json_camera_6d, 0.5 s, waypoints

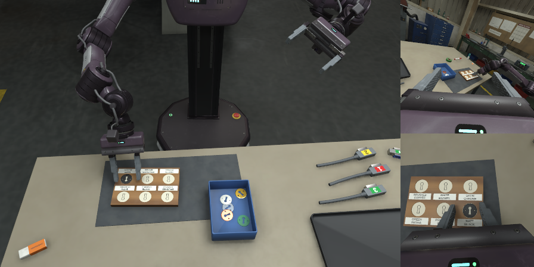R -204 119 876, 5 96 29, -99 7 -8, 51. L 284 -212 833, -72 56 -41, -67 -72 19, 110. Camera 1529, 1 -66 -75
{"right": {"position": [-0.204, 0.119, 0.876], "rotation": [0.093, 0.280, -0.955, -0.994, 0.073, -0.075], "gripper": 0.051}, "left": {"position": [0.284, -0.212, 0.833], "rotation": [0.183, -0.411, -0.893, -0.671, -0.716, 0.192], "gripper": 0.110}}

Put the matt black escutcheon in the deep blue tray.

{"right": {"position": [-0.204, 0.122, 0.879], "rotation": [0.093, 0.287, -0.954, -0.995, 0.069, -0.076], "gripper": 0.000}, "left": {"position": [0.284, -0.212, 0.833], "rotation": [0.182, -0.412, -0.893, -0.671, -0.716, 0.193], "gripper": 0.110}}
